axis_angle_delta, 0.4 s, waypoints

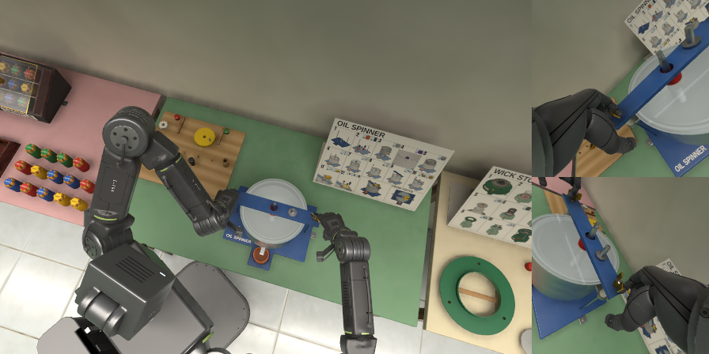R 545 -154 1043, 0 0 -100, 49 87 0, 26, tips 13 14 104, 11 69 105, 5 37 63, -8 34 56, -17 33 50. L 386 93 1043, 0 1 -100, -89 -45 -1, 26, tips 13 -14 105, 13 -67 105, 5 -37 62, -8 -34 55, -18 -33 50. Base. Camera 240 -163 2055, 27 24 -93, 72 -69 3

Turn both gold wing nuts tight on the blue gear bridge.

right position: -2.1 1.8 0.1; rotation: -0.72 0.67 0.15 0.2; gripper: 2.2; thumb: 0.0 0.0 0.0; index: 0.2 -0.8 0.0; middle: 0.0 0.0 0.0; ring: 0.0 0.0 0.0; little: 0.0 0.0 0.0
left position: -0.3 2.8 0.0; rotation: -0.08 0.98 0.16 0.1; gripper: 2.2; thumb: 0.0 -0.1 0.0; index: 0.0 0.7 0.0; middle: 0.1 0.0 0.0; ring: 0.0 0.0 0.0; little: 0.0 0.0 0.0
base: 0.0 0.0 0.0
